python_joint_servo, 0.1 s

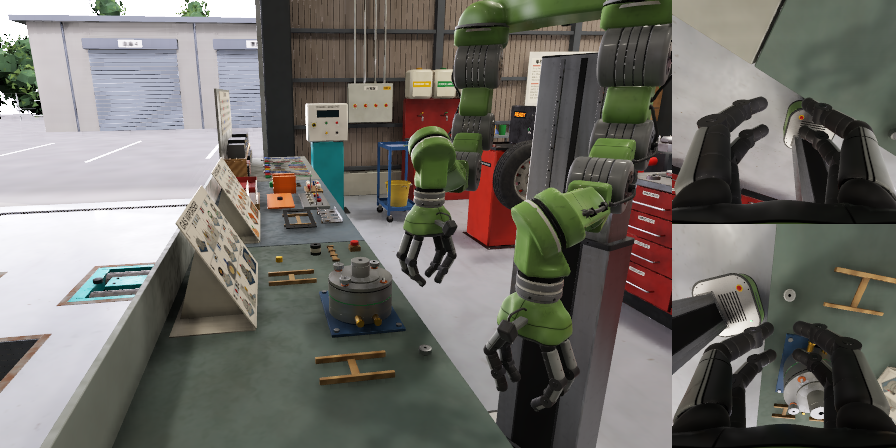R joints -34 2 46 65 121 147 165, 453 61 161, 0 0 -100, 98 -18 0, 21, tips 18 -18 146, 18 18 147, -18 18 147, -18 -18 146. L joints 20 -3 61 38 140 118 -139, 511 357 100, 0 -1 -100, 18 -98 1, 37, tips 19 27 146, 18 -26 147, -18 -26 147, -18 27 146. Torso joints 847. Base. Camera 1039 719 519, -48 -83 -28, -87 50 -1
right.servo_j([-0.592, 0.038, 0.796, 1.126, 2.116, 2.558, 2.882])
right.gripper.move(0.021)
right.move_thumb(0.018, -0.018, 0.146)
right.move_index(0.018, 0.018, 0.147)
right.move_middle(-0.018, 0.018, 0.147)
right.move_ring(-0.018, -0.018, 0.146)
left.servo_j([0.342, -0.045, 1.057, 0.662, 2.442, 2.068, -2.434])
left.gripper.move(0.037)
left.move_thumb(0.019, 0.027, 0.146)
left.move_index(0.018, -0.026, 0.147)
left.move_middle(-0.018, -0.026, 0.147)
left.move_ring(-0.018, 0.027, 0.146)
torso.move(0.847)
base.move(0.000, 0.000, 0.000)

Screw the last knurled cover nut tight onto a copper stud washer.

right.servo_j([-0.586, 0.037, 0.796, 1.127, 2.120, 2.557, 2.879])
right.move_thumb(0.018, -0.019, 0.146)
right.move_index(0.018, 0.019, 0.147)
left.servo_j([0.337, -0.043, 1.056, 0.660, 2.439, 2.069, -2.429])
left.gripper.move(0.038)
left.move_index(0.018, -0.027, 0.146)
left.move_middle(-0.018, -0.027, 0.146)
base.move(-0.001, 0.002, 0.000)
